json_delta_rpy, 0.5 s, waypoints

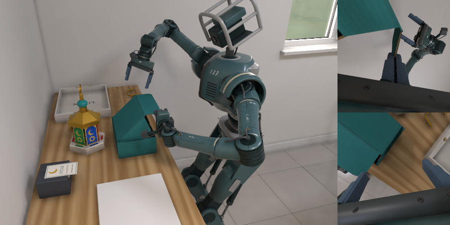R 445 -161 250, 32 9 -94, 78 -58 21, 108. L 389 97 197, 7 -100 0, -1 0 100, 2. Base. Camera 572 1170 754, -19 -87 -45, -98 21 0

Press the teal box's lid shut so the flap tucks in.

{"right": {"position": {"x": -6.4, "y": 57.2, "z": -16.6}, "rotation": {"roll": -6.3, "pitch": 3.5, "yaw": 19.8}}, "left": {"position": {"x": -0.6, "y": -0.4, "z": -25.6}, "rotation": {"roll": 1.6, "pitch": -22.1, "yaw": -0.3}, "grip": 0.00}, "base": {"forward": 0.3, "left": -0.2, "turn_left": -0.1}}
